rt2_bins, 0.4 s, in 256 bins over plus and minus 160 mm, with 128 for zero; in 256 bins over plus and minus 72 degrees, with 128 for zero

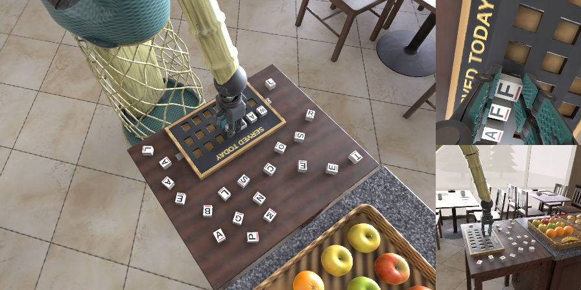R 650 -185 923, 0 0 -100, -95 32 0, 29. Base. Camera 950 -596 1768, -31 35 -89, 80 60 -4

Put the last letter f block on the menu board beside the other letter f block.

0 128 128 119 128 128 129 208 128 128 128
